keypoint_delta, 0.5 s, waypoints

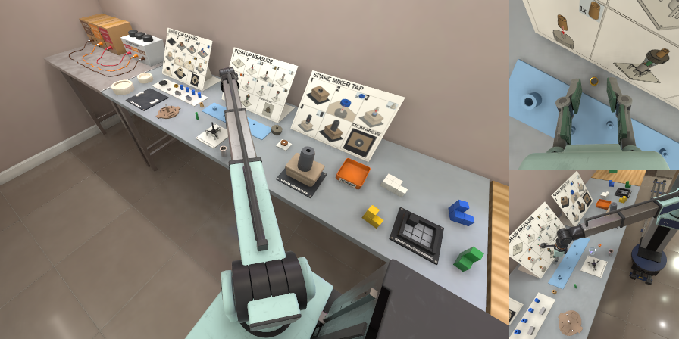R -118 687 1122, 5 89 45, 99 0 -11, 38. Camera 742, 0 75 66, 100 0 0

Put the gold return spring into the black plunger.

R499534509502500501502499499
